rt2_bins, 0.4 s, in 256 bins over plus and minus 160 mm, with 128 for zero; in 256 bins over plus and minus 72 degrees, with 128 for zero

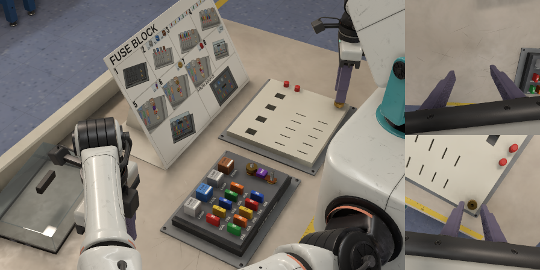R 358 -431 46, 0 0 -100, 49 -87 0, 38. L 391 334 146, 0 -1 -100, 32 -95 0, 80. Base. Camera -100 726 953, 46 -59 -66, -79 -62 0

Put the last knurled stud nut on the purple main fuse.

0 128 127 124 128 128 128 179 128 128 128 128 128 128 95 128 128 128
